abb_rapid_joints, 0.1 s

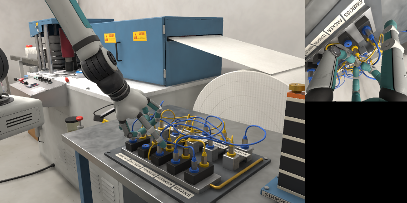R joints 67 13 140 86 27 -128, 330 -357 912, 56 -18 -81, 77 -25 59, 21, tips 0 -17 132, 100 -32 140, 12 16 132, -11 15 133, -89 -29 145. Torso joints 654. Base. Camera -289 -756 1189, 82 50 -26, 51 -86 -3
MoveAbsJ [67.4,12.9,139.6,85.5,26.6,-128.4], vmax, fine, tool0;
g_MoveTo 20.6;
Set_thumb [0.0,-17.1,132.1];
Set_index [99.6,-32.4,140.2];
Set_middle [11.8,15.6,132.3];
Set_ring [-11.0,14.7,132.7];
Set_little [-88.7,-29.3,145.5];
Set_torso [654.2];
Set_base [0.0,0.0,0.0];

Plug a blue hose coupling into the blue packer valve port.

MoveAbsJ [67.6,17.3,139.5,94.1,26.6,-138.0], vmax, fine, tool0;
g_MoveTo 5.7;
Set_thumb [0.0,-13.6,129.7];
Set_index [99.9,-32.3,140.0];
Set_middle [3.7,13.5,128.3];
Set_ring [-3.9,12.2,128.6];
Set_little [-88.6,-29.4,145.6];
